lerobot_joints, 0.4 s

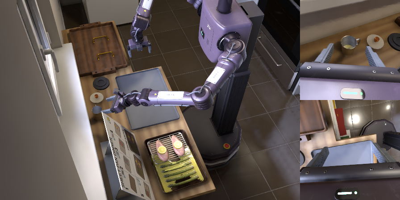R joints 120 26 -129 101 -71 23 -110, 467 -183 152, -10 -15 -98, -99 5 9, 110. L joints 72 40 -91 74 -16 -9 -96, 742 134 112, 73 -40 -55, -48 -88 0, 80. Torso joints 777. Base. Camera 803 1324 1592, -16 -61 -78, -96 26 -1
{"right_j1.pos": 119.6, "right_j2.pos": 25.9, "right_j3.pos": -129.5, "right_j4.pos": 101.1, "right_j5.pos": -71.1, "right_j6.pos": 23.4, "right_j7.pos": -110.0, "right_grip.pos": 100, "left_j1.pos": 71.9, "left_j2.pos": 39.6, "left_j3.pos": -91.4, "left_j4.pos": 73.8, "left_j5.pos": -15.7, "left_j6.pos": -8.8, "left_j7.pos": -96.3, "left_grip.pos": 72, "t1.pos": 777.0, "forward.pos": 0.0, "left.pos": 0.0, "turn_left.pos": 0.0}

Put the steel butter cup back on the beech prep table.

{"right_j1.pos": 119.6, "right_j2.pos": 25.8, "right_j3.pos": -129.5, "right_j4.pos": 100.9, "right_j5.pos": -71.1, "right_j6.pos": 23.5, "right_j7.pos": -110.2, "right_grip.pos": 100, "left_j1.pos": 75.6, "left_j2.pos": 51.0, "left_j3.pos": -91.8, "left_j4.pos": 90.9, "left_j5.pos": -19.0, "left_j6.pos": -13.4, "left_j7.pos": -92.6, "left_grip.pos": 100, "t1.pos": 776.3, "forward.pos": 0.0, "left.pos": 0.0, "turn_left.pos": 0.0}
